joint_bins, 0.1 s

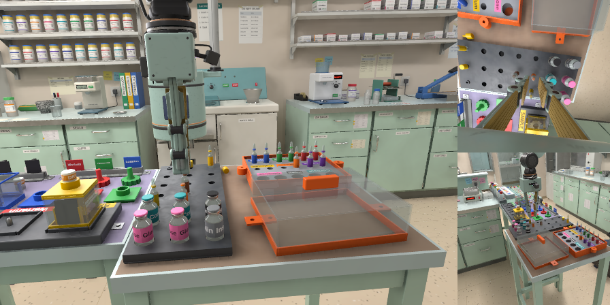R joints -5 61 70 0 48 -84, 999 85 124, 0 -1 -100, 100 -1 0, 27. Torso joints 264. Base. Camera 1572 137 306, -96 8 -29, 9 100 -3

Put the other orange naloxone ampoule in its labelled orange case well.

128 130 128 128 126 128 39 128 128 128 128
